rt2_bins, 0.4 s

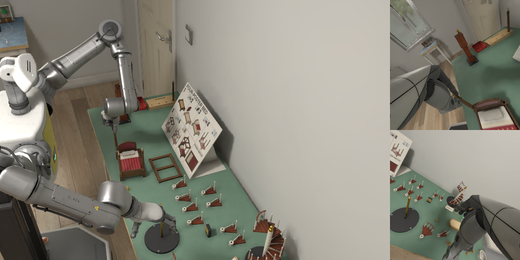R 439 -476 310, 0 0 -100, 100 0 0, 104, tips 9 -10 133, 25 112 135, 7 113 135, -11 113 131. L 374 217 188, 2 0 -100, 26 -96 1, 0, tips 17 -39 134, 17 -63 135, 7 -47 77, -11 -43 68. Base. Camera 346 -1270 1376, 21 75 -63, 97 -25 3

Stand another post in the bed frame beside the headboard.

0 128 128 128 128 128 128 0 128 128 128 128 128 128 128 128 128 128 128 128 128 128 125 128 131 128 254 128 128 128 128 128 128 128 128 128 128 128 128 128 128 128
